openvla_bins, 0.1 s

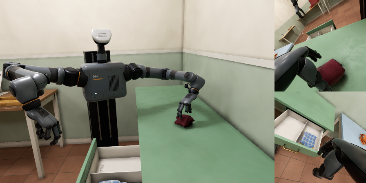R -364 189 737, -20 93 31, 95 26 -16, 44, tips 17 17 124, 26 77 125, 6 77 125, -13 40 66. L 310 142 1181, 5 96 27, 79 -21 58, 92, tips 17 8 124, 29 -101 125, 6 -101 125, -13 -40 67. Base. Camera 1338, -4 -96 -26

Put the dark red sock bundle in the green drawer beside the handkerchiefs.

128 128 128 128 128 128 117 128 128 128 128 128 128 128 128 128 128 128 128 128 137 131 128 128 128 245 128 128 128 128 128 128 128 128 128 128 128 128 128 128 128
